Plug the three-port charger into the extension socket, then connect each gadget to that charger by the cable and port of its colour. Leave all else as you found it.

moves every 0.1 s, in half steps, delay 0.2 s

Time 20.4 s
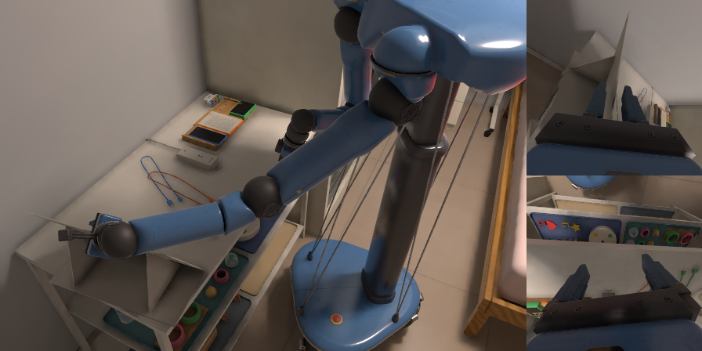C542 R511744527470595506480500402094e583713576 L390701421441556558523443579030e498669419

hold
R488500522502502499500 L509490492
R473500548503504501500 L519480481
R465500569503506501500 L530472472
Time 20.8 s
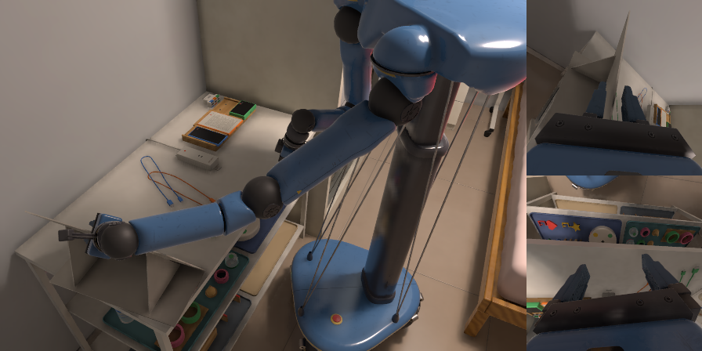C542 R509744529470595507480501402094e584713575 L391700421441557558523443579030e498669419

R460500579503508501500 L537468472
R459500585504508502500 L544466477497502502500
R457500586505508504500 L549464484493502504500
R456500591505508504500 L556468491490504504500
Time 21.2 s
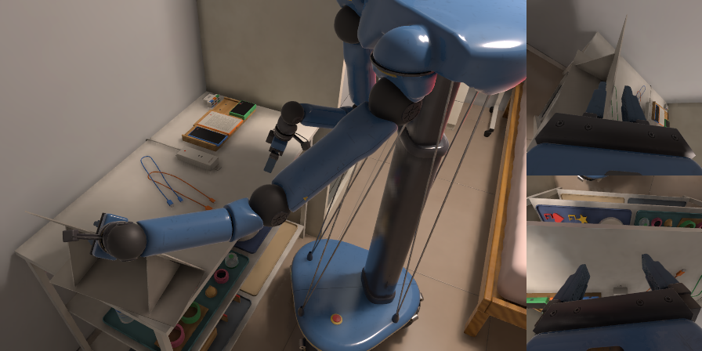C542 R502744543470595510475502403094e588712570 L397695416441557558523443579030e502673417

R452500596505508504500 L562472501489504502500
R451500599505508504500 L571482507489504502500
R451500602505508504500 L579494509487502501500
R452500601503506505500 L588508508485502498500
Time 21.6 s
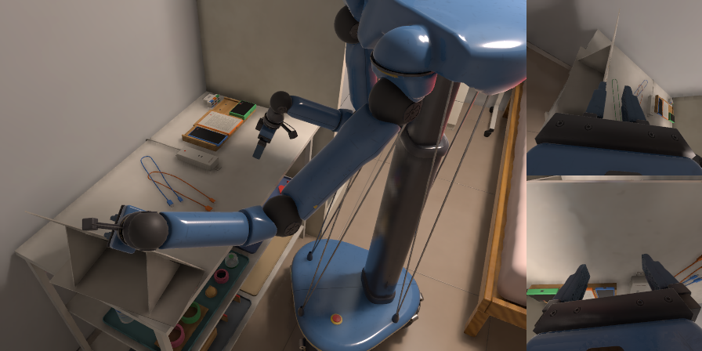C542 R492744563469594514470504405094e587713561 L410688414441559554526450583030e509682417

R452500601504506507500 L594522510485500495500
R453500603504506507500 L596538506484498493500
R452500604503506505500 L597552500481498493500
R451500602503504505500 L595564493480498491500
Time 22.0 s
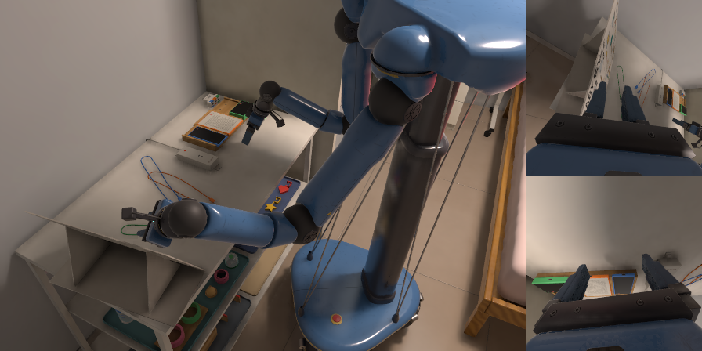C542 R482745585466593517465505406094e577715556 L430691416442566547525460588030e520694421

R451498599504504507500 L592572485482496490500
R455498597504504507500 L585578477481494488500
R458498595502504506500 L580580473480494487500
R456500596502504506500 L574582468480494484500
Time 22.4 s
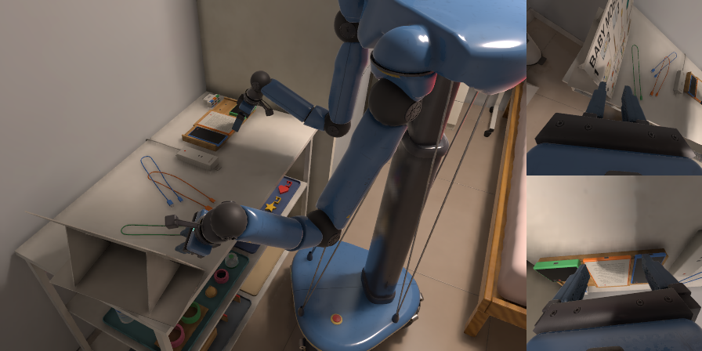C542 R472745607463591520462505408094e563716559 L450705413445576535520471594030e535706428

R454500600503504508500 L572582464481496481500
R454500600 L571582462482496478500
R452502601502502506500 L573582461480496475500
R452504601503504508500 L574582463481498474500
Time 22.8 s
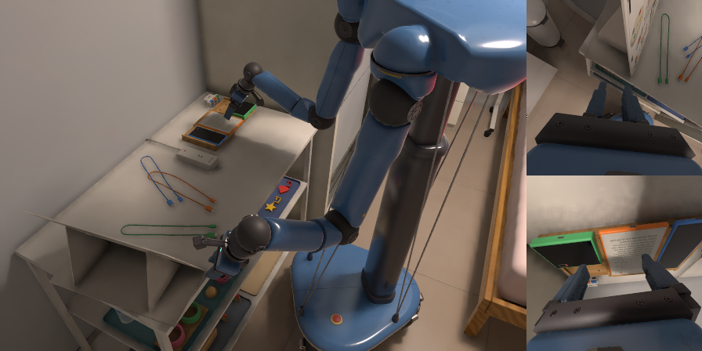C542 R462745628460589522459504409094e550714569 L467723406454586521513484598030e548712434

R456506599502504506500 L572580464483500473500
R455506597500504507500 L568572465486500474500
R456510591500506507500 L559560470488500477500
R458514580502504506500 L542542481489500483500
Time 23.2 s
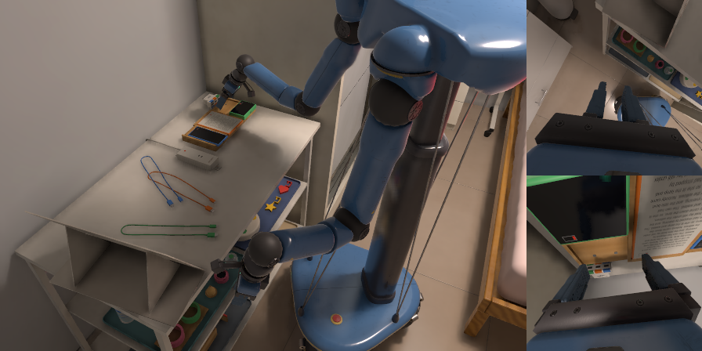C542 R452747650456587523457502410094e538709582 L482741398471595508510494599030e557714439

R463518568500504504500 L526524488494500490500
R472518549 L513512494497500495500
R480518529501502502500
R487514513
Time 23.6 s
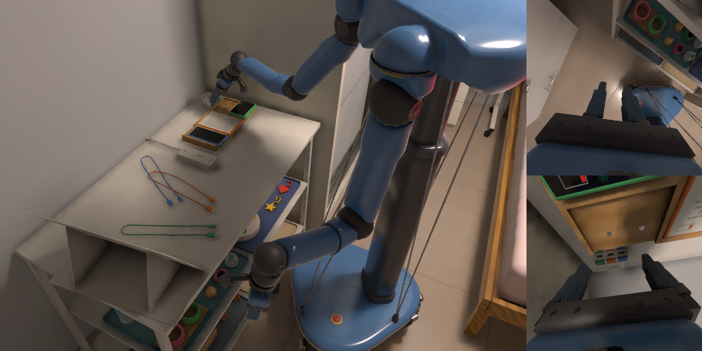C542 R444750667454585524454500411094e528700595 L491749394482598503510499600030e560715441

R490508504 L500500500
hold
hold
R500500500
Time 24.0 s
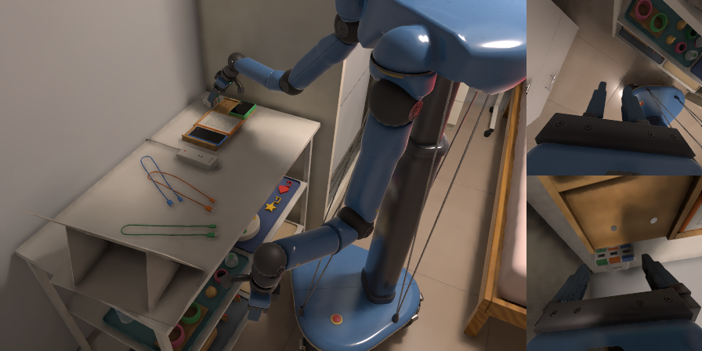C542 R441753669453585525454500411094e525696599 L491750394482598502510500600030e560715442

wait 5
R501498502 L499498498
hold
hold
hold
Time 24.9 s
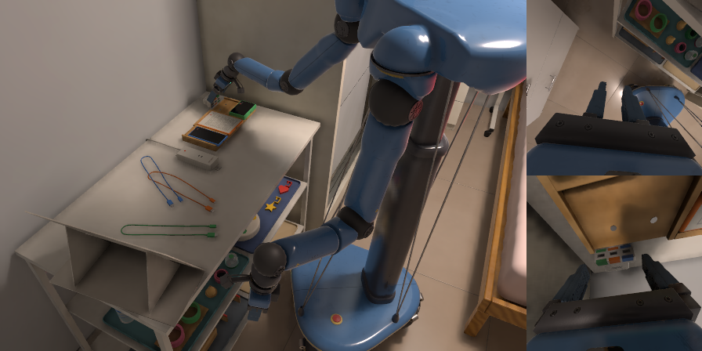C542 R441753670453585525454500411094e525696599 L491749394482598502510500600030e560715441

R493516504
R485532507498500501500
R482536509 L500500500
R482532509
R487520506
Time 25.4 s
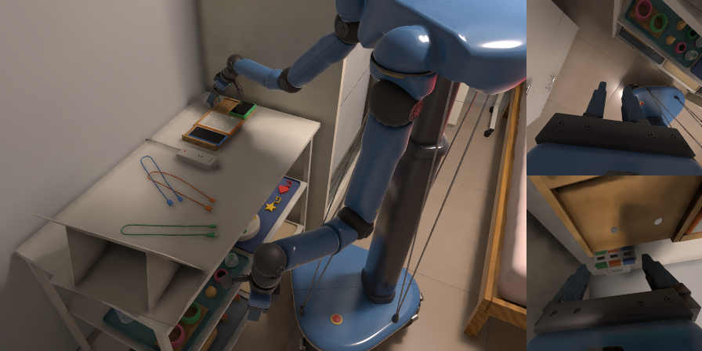C542 R439758671453585524454500411094e521692602 L491749394482598502510500600030e560715441

R495508503
hold
R502500499
R502500499500500500472
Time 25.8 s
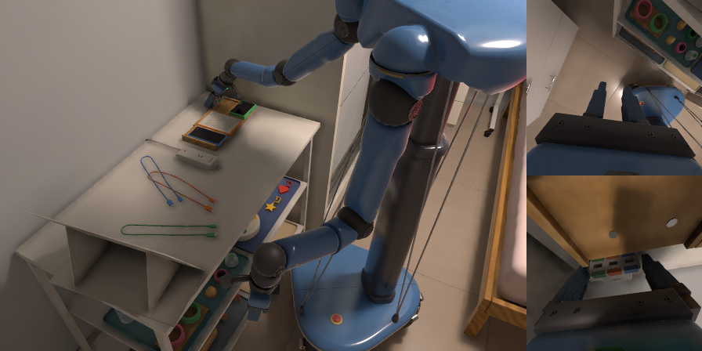C542 R436762672453585524454500411094e519689604 L491749394482598502510500600030e560715441

hold
hold
hold
hold
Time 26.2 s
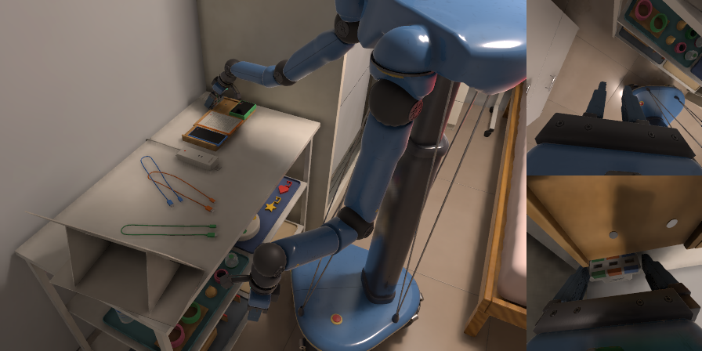C542 R437762672453585524454500411087e519689604 L491749394482598502510500600030e560715441

hold
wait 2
R500482500
R498462497498500501500
R497446483491506501500
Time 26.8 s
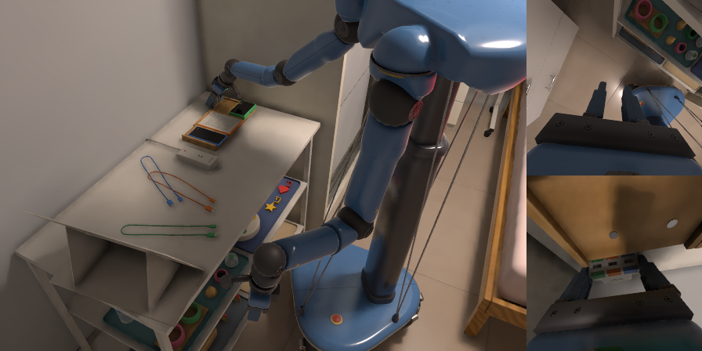C542 R437761672453585524454499411079e519689604 L491749394482598502510500600030e560715441

R494438464483512499500
R492444439470518498500
R491452414460526497500
R491464392452532495500
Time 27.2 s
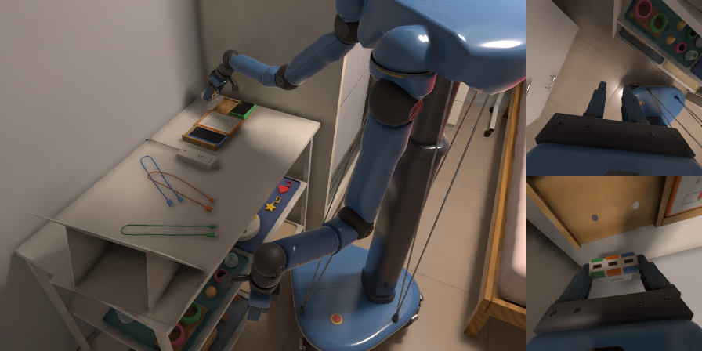C542 R436750666455587519448491415079e520692601 L491749394482598502510500600030e560715441

R493474379445534492500
R495480376447534491500
R497484379449532490500
R497488379449532490500
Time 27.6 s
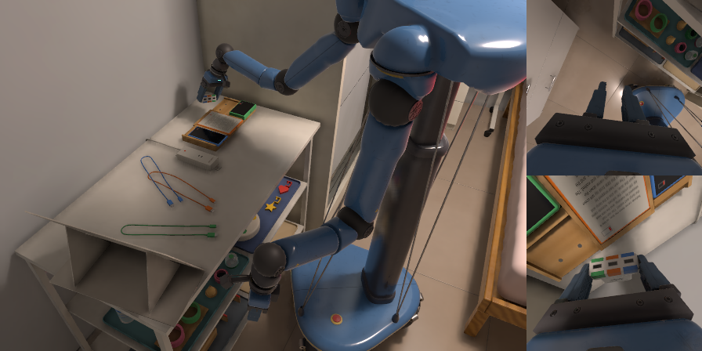C542 R434743643461592496429467438079e519695596 L491749394482598502510500600030e560715441

R498486381450532489500
R498488381449530487500
R498486381449530487500
R497488379450532484500
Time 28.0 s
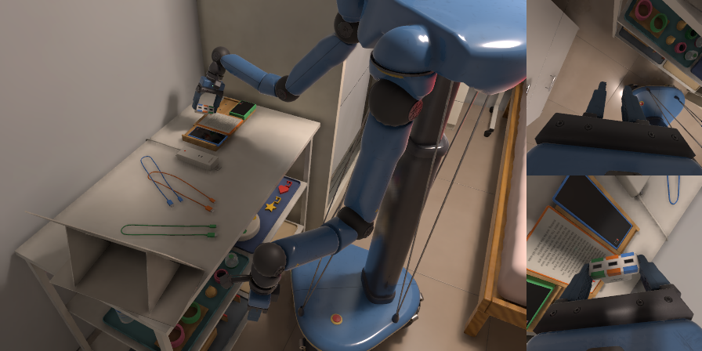C542 R434740617465589472414457472079e520698590 L491749394482598502510500600030e560715441

R497488379449532483500
R498488381449530483500
R498492383448530481500
R496498382446532477500
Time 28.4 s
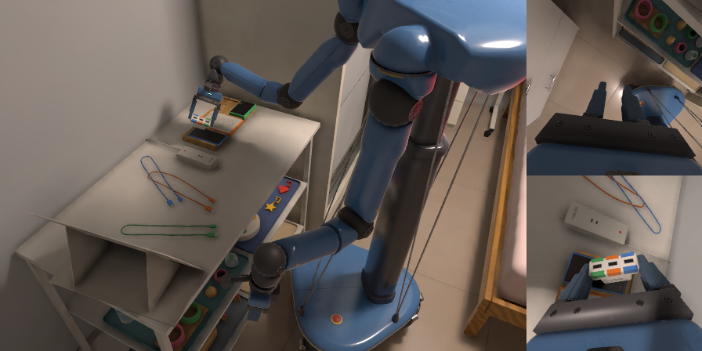C542 R434738591466579448407465508079e522702583 L491749394482598502510500600030e560715441

R498506388446532477500
R500512413457528480500
R500516441469520484500
R501514468480512491500
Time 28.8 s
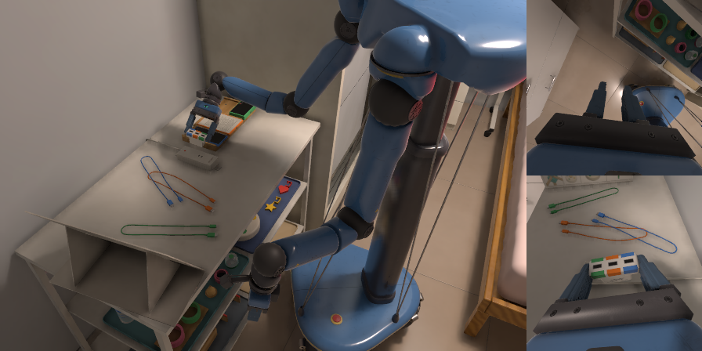C542 R433738567463561430408489539079e527706576 L491749394482598502510500600030e560715441

R501512487
R499506498
R500502500500500500500
hold
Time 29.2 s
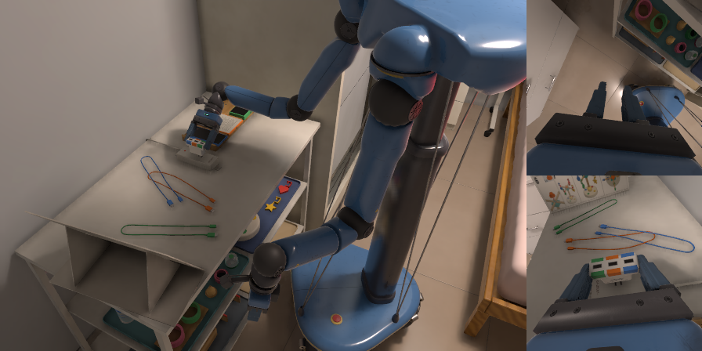C542 R433741561461555426411500546079e530708573 L491749394482598502510500600030e560715441

R500498500
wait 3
R501500502
R503500505
R506502506
R506502506497500499500
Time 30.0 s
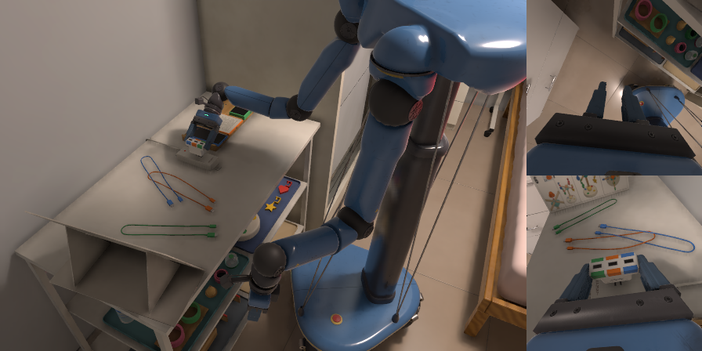C542 R433741561461555426411500546079e530708573 L491749394482598502510500600030e560715441

R506502506
R505502508
R503504505
R501506502
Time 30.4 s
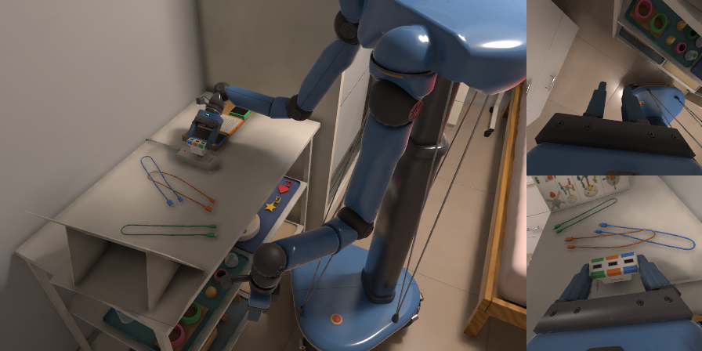C542 R434742562461554425411501547079e530708574 L491749394482598502510500600030e560715441

R500508500
R500510500
R501512502
R500514500
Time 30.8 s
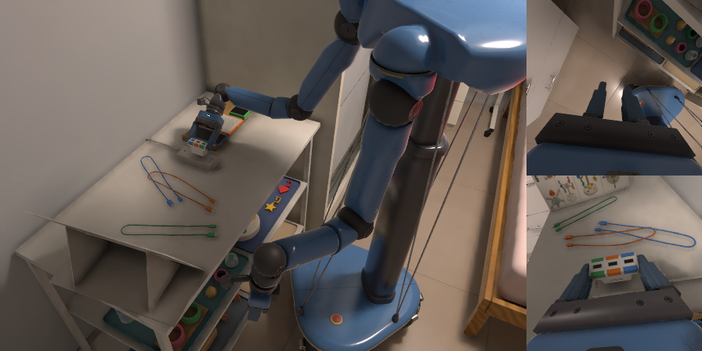C542 R435744563461554425411501546079e530708574 L491749394482598502510500600030e560715441

R500514500
R500518500502500499500
R500522500502500496500
R499520498504500495500
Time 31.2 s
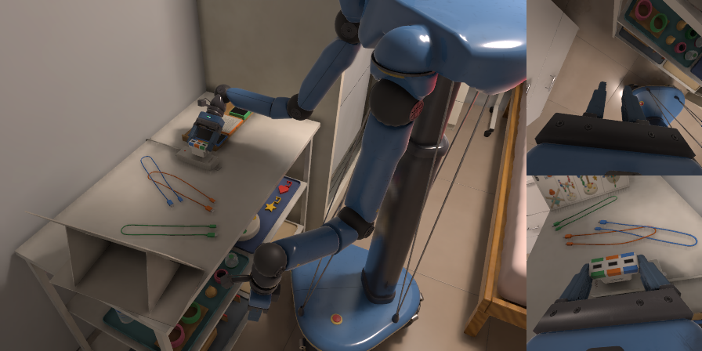C542 R435745563461553425411500546079e530708574 L491749394482598502510500600030e560715441

R501524497506500494500
R502528499
R502534499506500494500
R502538499
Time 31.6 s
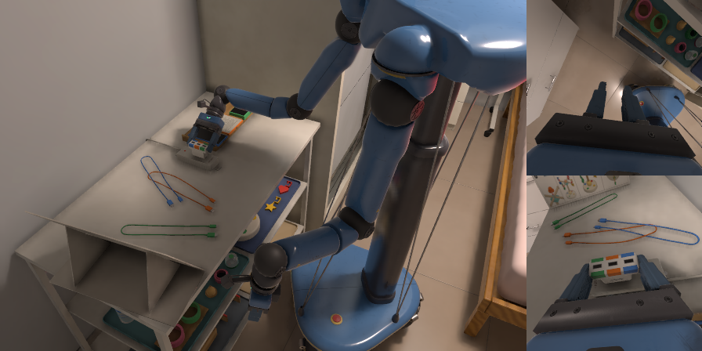C542 R435746563462554425411501546079e529707574 L491749394482598502510500600030e560715441

R502542499506502491500
R502544499
R503544498507500489500
R503550498
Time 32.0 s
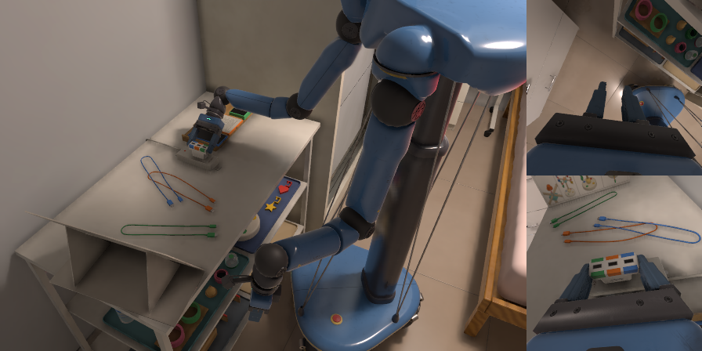C542 R435747563462555426411501546079e529707574 L491749394482598502510500600030e560715441

R492506503499500498500
hold
hold
hold
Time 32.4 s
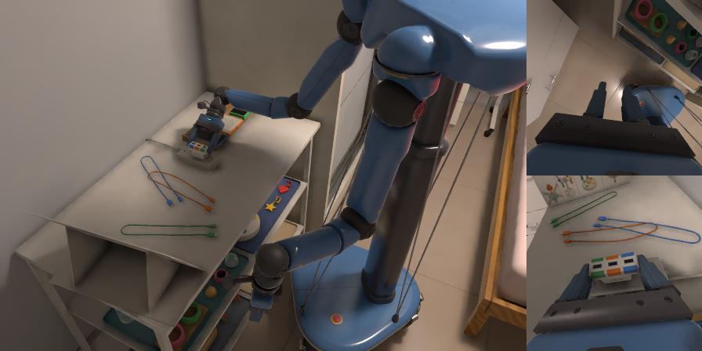C542 R435747563462555425411500546079e529707575 L492749393482598502510500600030e560715441

hold
hold
R494504502
R494502502
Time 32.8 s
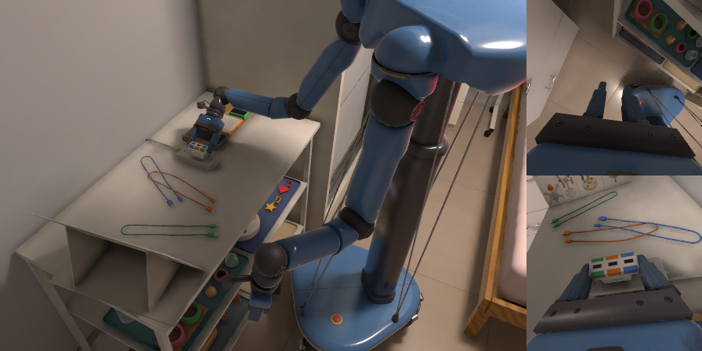C542 R435747563463555425411501545079e529707575 L491749394482598502510500600030e560715441

L498502501
hold
hold
hold
